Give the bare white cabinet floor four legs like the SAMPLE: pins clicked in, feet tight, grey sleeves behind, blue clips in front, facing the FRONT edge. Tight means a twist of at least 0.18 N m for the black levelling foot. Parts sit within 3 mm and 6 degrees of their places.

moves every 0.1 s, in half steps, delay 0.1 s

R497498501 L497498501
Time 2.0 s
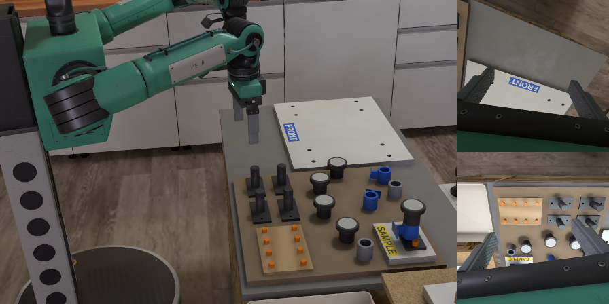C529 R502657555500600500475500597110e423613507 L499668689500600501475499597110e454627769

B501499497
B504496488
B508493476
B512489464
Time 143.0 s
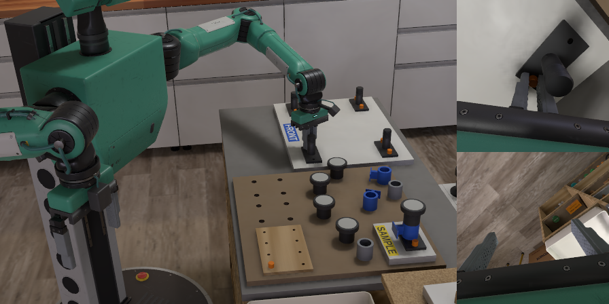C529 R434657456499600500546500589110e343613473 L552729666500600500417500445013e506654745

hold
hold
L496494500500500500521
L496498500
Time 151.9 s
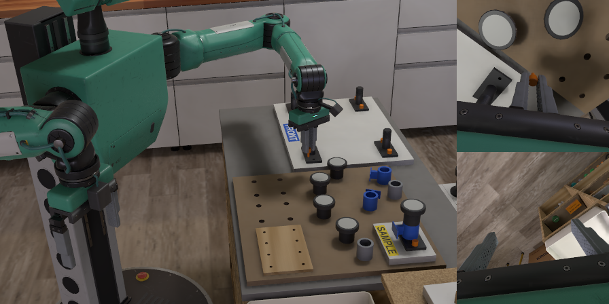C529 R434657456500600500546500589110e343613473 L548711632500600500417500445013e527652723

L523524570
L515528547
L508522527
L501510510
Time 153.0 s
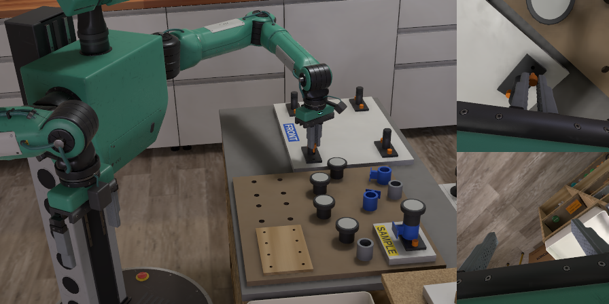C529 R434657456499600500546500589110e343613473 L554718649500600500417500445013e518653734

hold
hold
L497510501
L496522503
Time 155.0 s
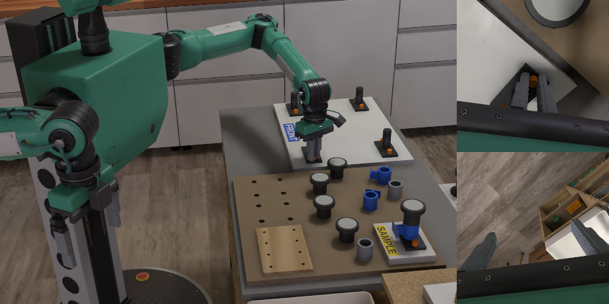C529 R434657456499600500546500589110e343613473 L554729648500600500417500445013e519656733

L497496501500500500540
L497498501500500500540
L497500501499500502540
L499496502
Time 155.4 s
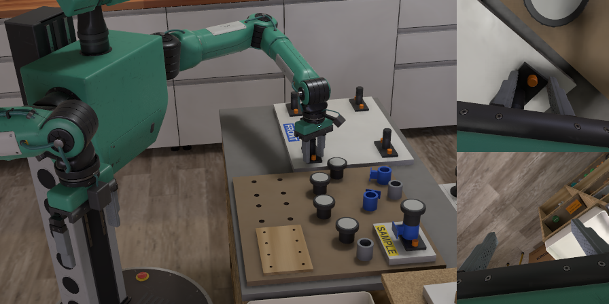C529 R434657456500600500546500589110e343613473 L553729648500600500417500445053e519656733

L500476500500496500500
L506454497500492500500
L526440482500482500500
L548440467500474500500
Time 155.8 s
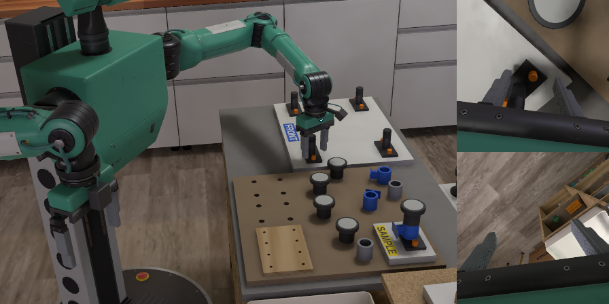C529 R434657456499600500546500589110e343613473 L555722648500600500419500441063e519655733

L567454453500468500500
L577468444500466500500e552488431
L581480440500464500500e551492421
L585486442501464498500e548502417
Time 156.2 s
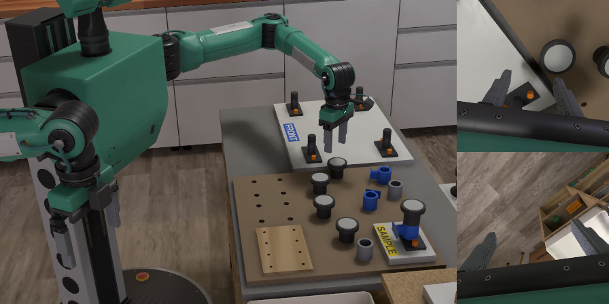C529 R434657456499600500546500589110e343614473 L570713637500600500436499423063e527653723

L584498444501466498500e545500415
L582506443501466498500e539508414
L579504445501468498500e534508414
L567510453500472500500
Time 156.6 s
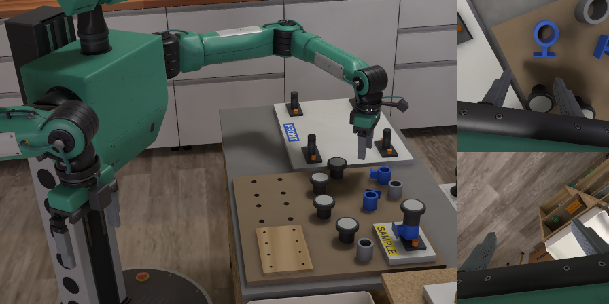C529 R434657456499600500546500589110e343613473 L588712624499600500458500409063e537653705

L552512465499478497500
L536510477499484497500
L518508492
L505504498
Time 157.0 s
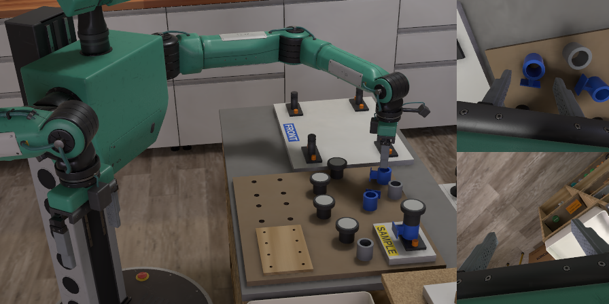C529 R434657456500600500546500589110e343613473 L599715616500600500473500404063e541654691

hold
hold
L498498503500498500500
hold
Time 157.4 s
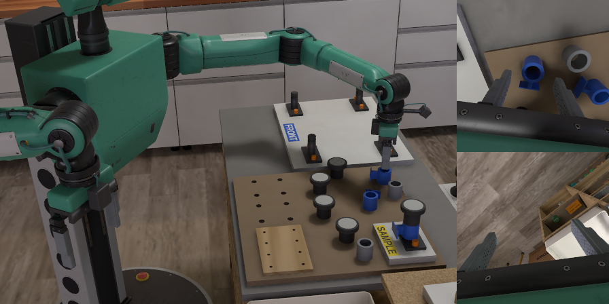C529 R434657456500600500546500589110e343613473 L599715616500600500473500404063e541655690

L497508501
L496524500
L495536502
L496540503
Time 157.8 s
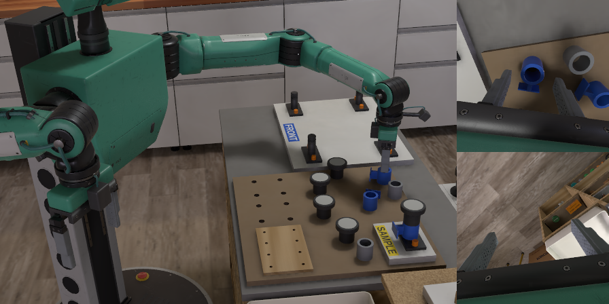C529 R434657456500600500546500589110e343613473 L598719616500600500473500404063e541656690

L499536502
L499526502
L499516502
hold
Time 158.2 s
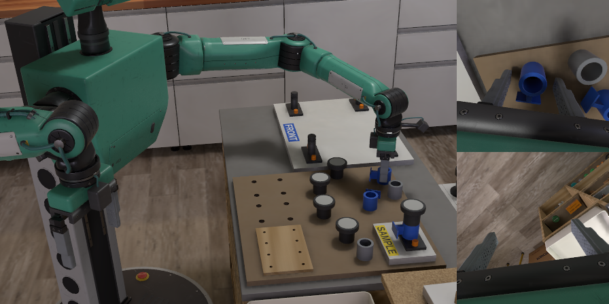C529 R434657456500600500546500589110e343613473 L598726616500600500473500404063e541659689

hold
hold
L497498501500500500464
hold
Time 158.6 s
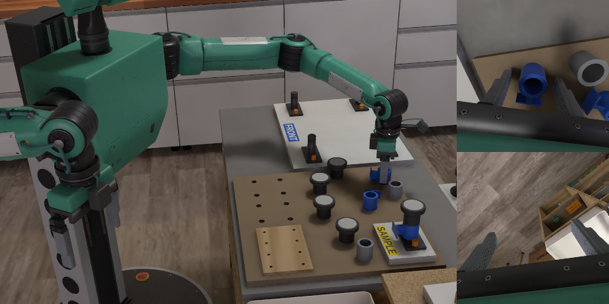C529 R434657456500600500546500589110e343613473 L598727616500600500473500404061e541659689

hold
hold
L498486503
L496466507
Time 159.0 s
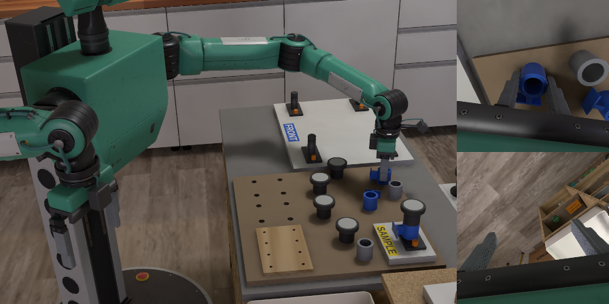C529 R434657456500600500546500589110e343613473 L598726616500600500473500404037e541659689

L491448520498496499500
L482436540500494500500
L472436562500494500500
L466442577500494500500
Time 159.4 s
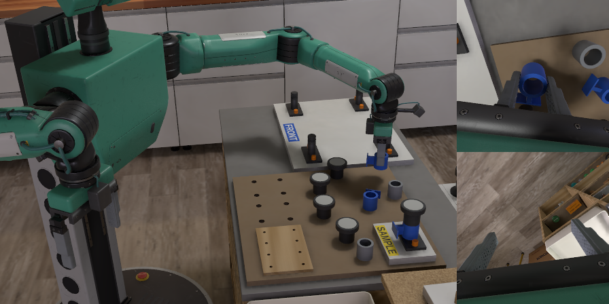C529 R434657456500600500546500589110e343614473 L596715622500600500476500403037e540655695

L462452589499492502500
L460460592499492502500
L457470593502494501500
L457474593502494501500e453484581
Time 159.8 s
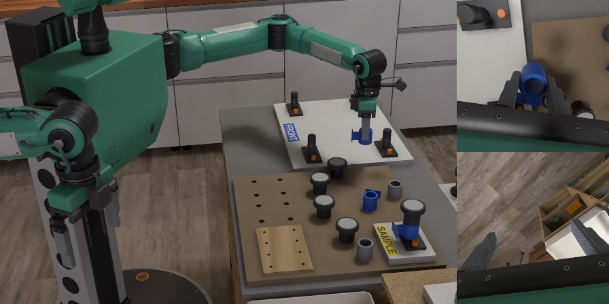C529 R434657456500600500546500589110e343613473 L587705641501600500481500402037e532651714

L456478595499492502500
L457484597499492502500
L457488597502494501500
L455490597502494501500
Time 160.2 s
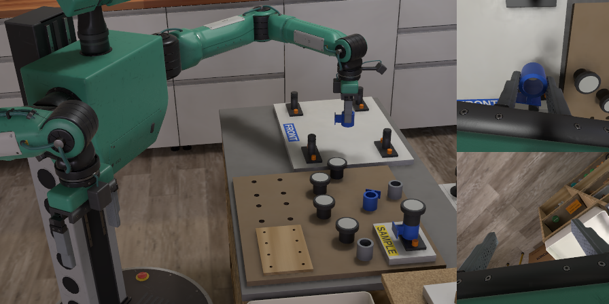C529 R434657456500600500546500589110e343613473 L578702662500600500487500401037e520649732

L455494597500492500500
L455496597500492500500
L457496597500494500500
L458498596500494500500
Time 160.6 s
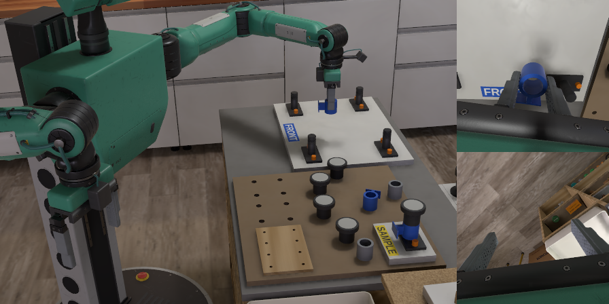C529 R434657456500600500546500589110e343613473 L569701683501600500492500400037e504649747

L456500595502492501500
L455500597502492501500
L455500597500494500500
Re503498499 L455500597500494500500e418504532
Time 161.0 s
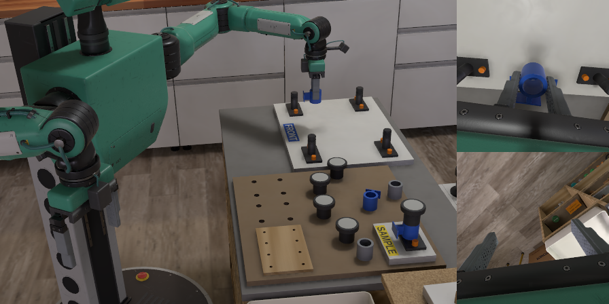C529 R434657456499600500546500589110e343613473 L559701704500600500497500400037e486649757

L457502597500492500500e421508527
L457502597500492500500
L458504591500494500500
L462504584500494500500
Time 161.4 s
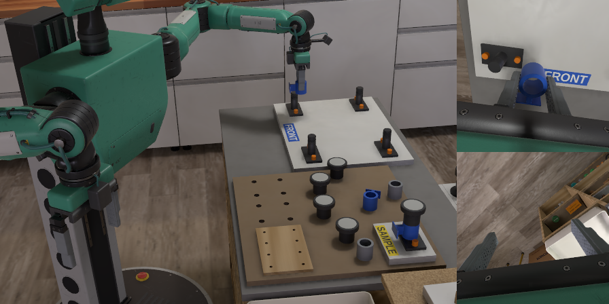C529 R434657456499600500546500589110e343613473 L550702725500600500503500400037e467649764

L467504571502494501500
L475506553502496501500e464504507
L484506532
hold
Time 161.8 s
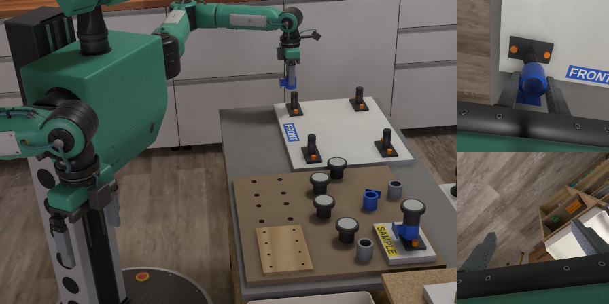C529 R434657456499600500546500589110e344613473 L544704739500600500506500400037e456649766

hold
L498498499
hold
L504502500
L515508502
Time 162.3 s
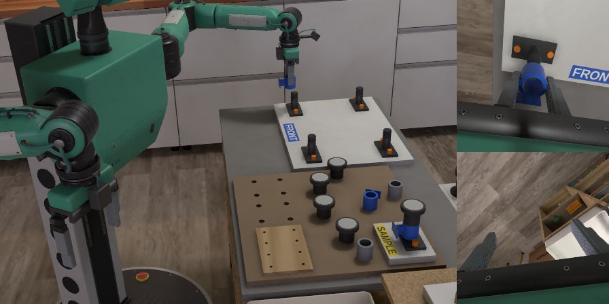C529 R434657456499600500546500589110e344613473 L544704739500600500506500400037e454649766

L520514502
L513520501
L506520501
L500518500
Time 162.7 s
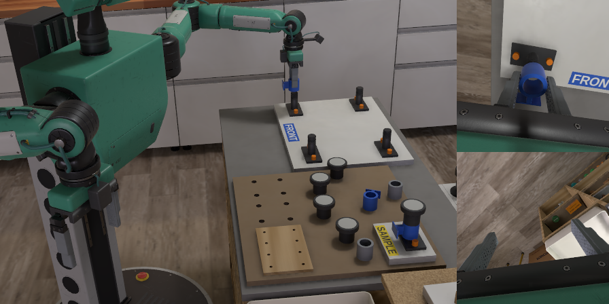C529 R434657456499600500546500589110e344613473 L547707740500600500506500400037e458649766

L497514501
L497506501
hold
hold
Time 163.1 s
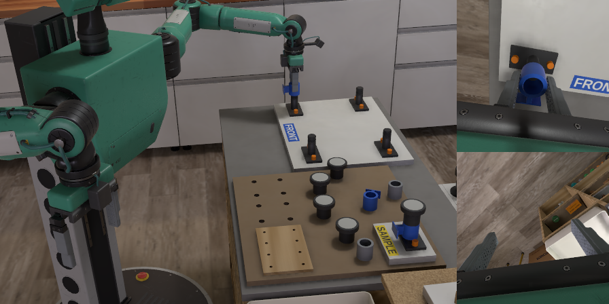C529 R434657456499600500546500589110e343613473 L547710740500600500506500400037e458649766

L498522499
L498546499e504504500
L499556502e506504501
L499550502e506502501
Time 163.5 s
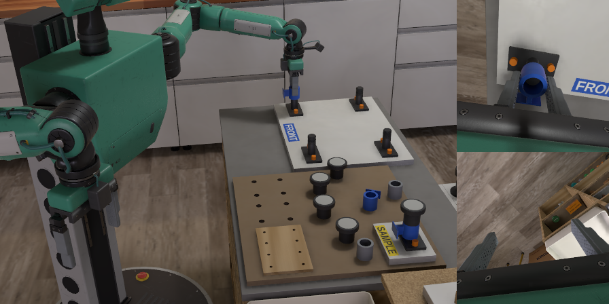C529 R434657456500600500546500589110e344613473 L547716739500600500506500400037e459649765

L497536501
L497520498
L498506499
hold
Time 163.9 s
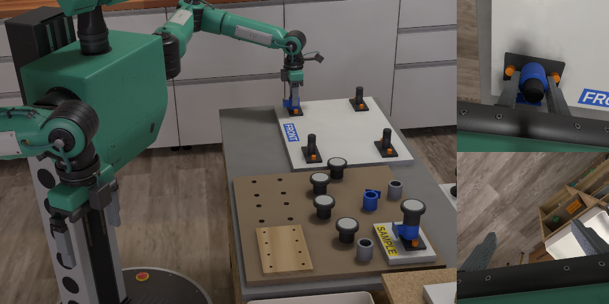C529 R434657456499600500546500589110e343613473 L547724740500600500506500400037e460649765

hold
hold
L498496499500500500525
hold
L497496501
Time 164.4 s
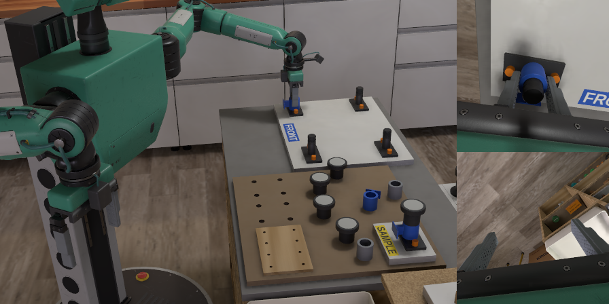C529 R434657456499600500546500589110e343613473 L547724740500600500506500400040e460649765

L499492502
L499476502
L498454499
L500428496e490504501
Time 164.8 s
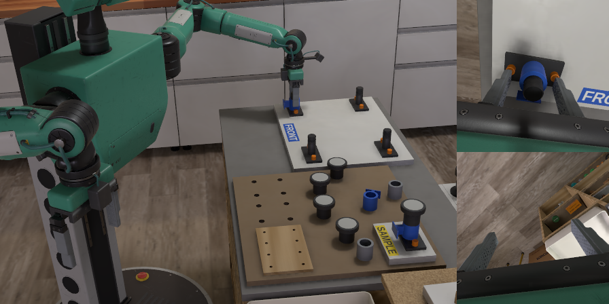C529 R434657456499600500546500589110e343613473 L547722740500600500506500400062e460649765

L503408490e498506503
L509402475e513502501
L515410456e532502495
L526444428500500500500
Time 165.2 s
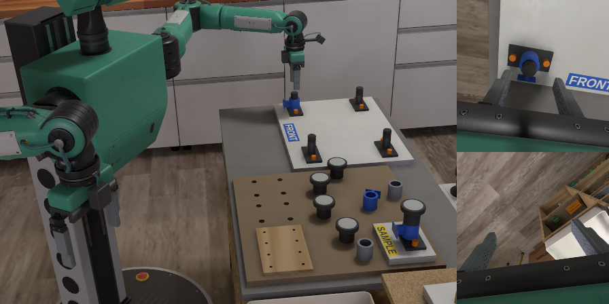C529 R434657456499600500546500589110e343613473 L548704737500600500506500400062e460649765

L535480405
L538498395
L539500393
L538500395
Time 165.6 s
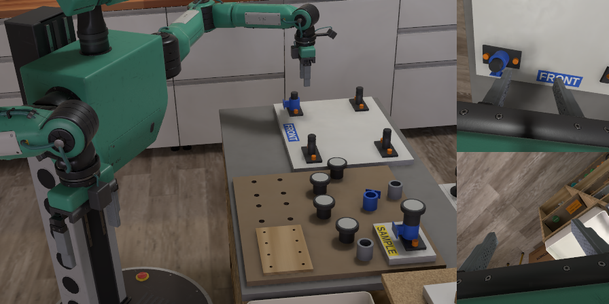C529 R434657456499600500546500589110e344613473 L556697718500600500506500400062e474649762

L538498395
L538498395
L538500395
L537500397
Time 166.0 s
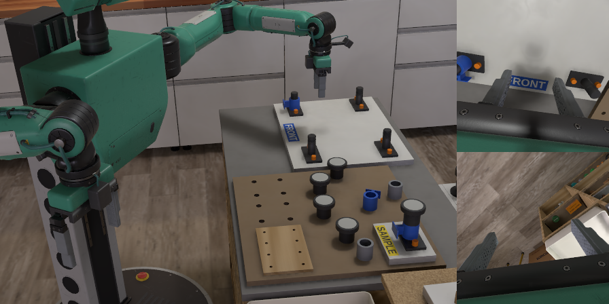C529 R434657456499600500546500589110e343613473 L565697695500600500506500400062e493649754

L538498395
Re503500499 L538498395e583496434
L538498395
L539498396
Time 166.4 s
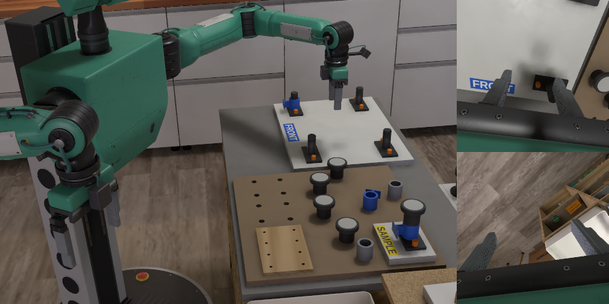C529 R434657456499600500546500589110e343613473 L573697672500600500506500400062e511649741

L537504397
L537506397
L537506397
L539508398
